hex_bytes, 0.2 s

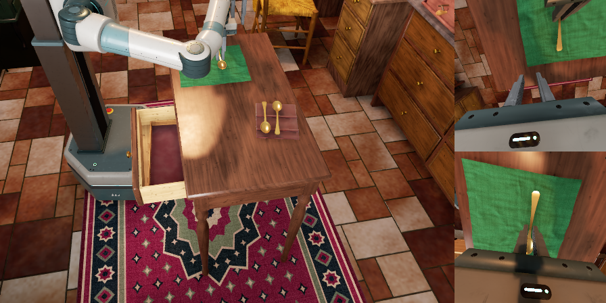R -10 946 1334, 0 100 0, 98 0 18, 13. L 65 873 1499, 0 100 0, -98 0 -18, 33. Base. Camera 1122, 2 76 64, 100 -2 0

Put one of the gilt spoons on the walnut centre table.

8078058BA800800800FFF800800800800800800BDE800800800
